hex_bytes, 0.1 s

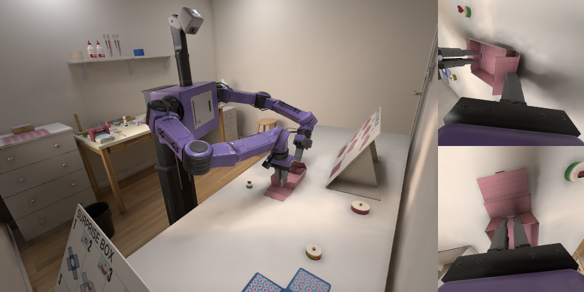R 226 508 816, 12 98 14, -77 0 64, 16. L 332 497 950, -36 82 -44, 52 57 63, 0. Camera 552, -3 37 93, 100 9 0

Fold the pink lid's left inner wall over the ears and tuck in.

800800800800800800CCC800800800800800800FF5
